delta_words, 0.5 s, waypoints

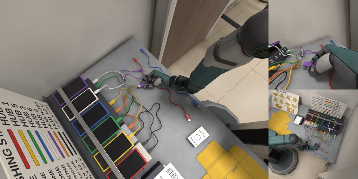R 18 699 259, -83 47 -29, -33 0 94, 3, tips 15 33 124, 17 58 126, 7 45 63. Base. Camera 719, -5 95 31, 100 5 0

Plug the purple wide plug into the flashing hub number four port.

R up 13 tipaway 0 close 3t501509498i501489497m500500499 B500500500
